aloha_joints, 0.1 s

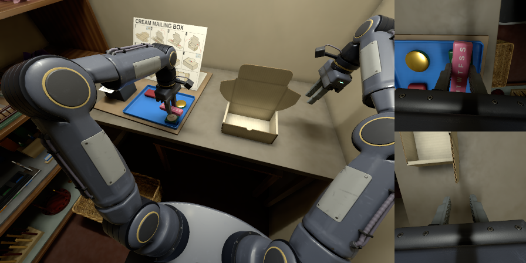R joints 3 46 13 29 -19 106 -89, 605 -268 168, -1 19 -98, 100 -1 -1, 34. L joints -7 20 -4 87 -20 75 -91, 476 258 90, 0 1 -100, -99 17 0, 29. Torso joints 358. Base. Head 16 52. Camera 45 21 545, 59 17 -79, 28 -96 0
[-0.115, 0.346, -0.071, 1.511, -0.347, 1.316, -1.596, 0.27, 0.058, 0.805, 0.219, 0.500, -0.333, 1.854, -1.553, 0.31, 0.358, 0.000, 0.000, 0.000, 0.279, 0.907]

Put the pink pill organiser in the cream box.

[-0.228, 0.376, -0.037, 1.509, -0.342, 1.336, -1.399, 0.22, 0.058, 0.805, 0.219, 0.501, -0.333, 1.853, -1.553, 0.31, 0.358, 0.000, 0.000, 0.000, 0.278, 0.907]
